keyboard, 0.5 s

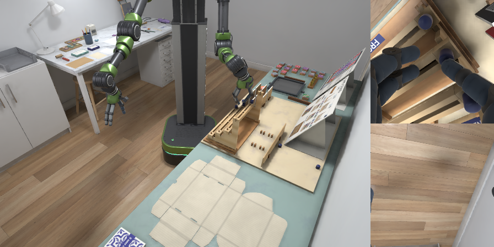R -388 776 1067, -5 98 -18, -32 -19 -93, 126, tips 0 -75 146, 12 74 147, -12 74 147. L 302 773 1192, -4 100 -2, 99 5 16, 23, tips 0 19 144, 12 -21 147, -12 -21 147. Base. Camera 914, -2 61 79, 100 3 0

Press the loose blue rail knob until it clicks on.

R> f1 s1 L> d9 r26 w26 q2 l1 z11 thumb 0 4 2
